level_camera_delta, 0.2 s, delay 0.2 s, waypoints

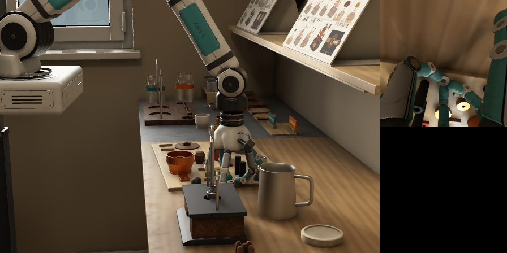R 99 479 1462, 0 100 0, -83 0 56, 16, tips 0 -16 132, 107 -35 134, 9 13 132, -10 13 132, -108 -36 133. Base. Camera 488, 0 22 97, 100 1 0

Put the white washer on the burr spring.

R500499500500501500485t500503498i490503507m498498498r502498498l507502505 B500499500
